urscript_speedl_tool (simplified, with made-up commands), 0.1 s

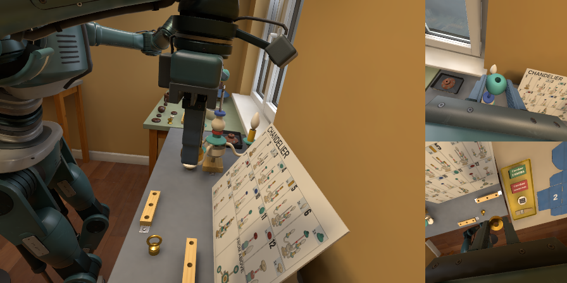R -10 138 270, -1 100 0, -6 0 -100, 29. L 51 117 790, 83 56 2, 2 1 -100, 40. Base. Camera 483, 5 42 91, 99 -12 0

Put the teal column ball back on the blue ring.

right: speedl(in_tool([0.000, 0.000, 0.000, 0.00, 0.00, 0.00]), a=5)
right: rq_move(255)
left: speedl(in_tool([-0.008, -0.006, 0.028, 0.00, 0.00, 0.00]), a=5)
left: rq_move(186)
set_base([0.000, 0.000, 0.00])
